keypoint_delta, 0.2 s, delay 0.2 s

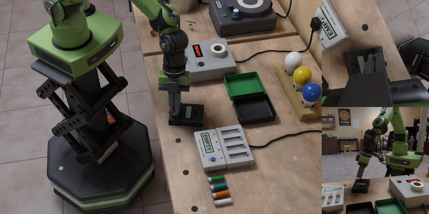R 2 971 856, -1 95 -32, -99 3 14, 7. Camera 1029, -3 75 66, 100 4 0

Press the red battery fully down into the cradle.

R500513500504499499495499500
